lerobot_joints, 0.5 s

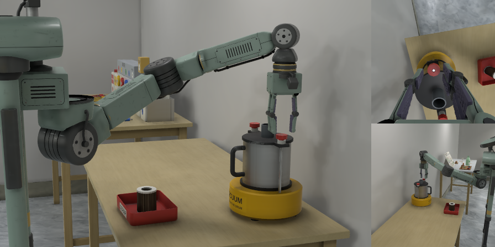R joints -38 111 78 69 74 108 63, 808 11 278, 0 0 -100, -99 15 0, 44. Torso joints 613. Base. Camera 153 -1314 557, 27 95 -19, 96 -27 0
{"j1.pos": -38.1, "j2.pos": 110.6, "j3.pos": 78.3, "j4.pos": 68.6, "j5.pos": 74.2, "j6.pos": 107.8, "j7.pos": 63.4, "grip.pos": 37, "t1.pos": 613.1, "forward.pos": 0.0, "left.pos": 0.0, "turn_left.pos": 0.0}

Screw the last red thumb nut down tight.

{"j1.pos": -38.9, "j2.pos": 109.2, "j3.pos": 78.9, "j4.pos": 71.0, "j5.pos": 74.7, "j6.pos": 106.3, "j7.pos": 62.4, "grip.pos": 37, "t1.pos": 613.2, "forward.pos": -0.1, "left.pos": 0.0, "turn_left.pos": 0.0}
